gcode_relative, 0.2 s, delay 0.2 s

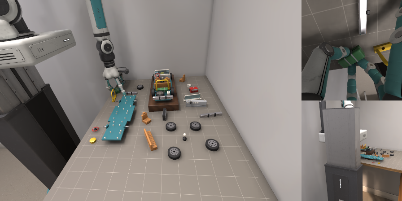R 314 193 18, 0 0 -100, -95 -33 0, 23, tips 0 -20 145, 108 -35 134, 11 15 146, -11 15 146, -111 -36 131. Base. Camera 571 -560 406, -6 84 -55, 99 0 -11

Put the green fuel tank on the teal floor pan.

G91 G1 X0.9 Y-3.1 Z18.2 A0.1 B-0.4 C-1.7 S7.5
M100 (index) -0.9 0.5 0.7
M100 (middle) -0.1 -0.2 1.0
M100 (ring) 0.1 -0.2 1.0
M100 (little) 0.5 0.1 1.3
